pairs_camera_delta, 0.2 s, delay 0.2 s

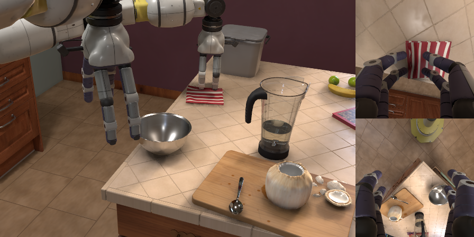R -176 -18 1116, -2 88 48, -40 -45 80, 202, tips 29 -117 235, 29 116 235, -29 116 235, -29 -116 235. L 136 -163 1895, -2 87 49, -8 48 -87, 48, tips 29 37 234, 29 -37 234, -29 -37 234, -29 36 234. Camera 816, 2 -88 -48

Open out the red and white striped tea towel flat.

R: position x=+0 y=+0 z=+0 | L: position x=-2 y=+16 z=+9 rotation rx=+0.8 ry=-0.2 rz=+0.3 grip=-1 thumb thumb_x=+0 thumb_y=+0 thumb_z=+0 index index_x=+0 index_y=+0 index_z=+0 middle middle_x=+0 middle_y=+0 middle_z=+0 ring ring_x=+0 ring_y=+0 ring_z=+0
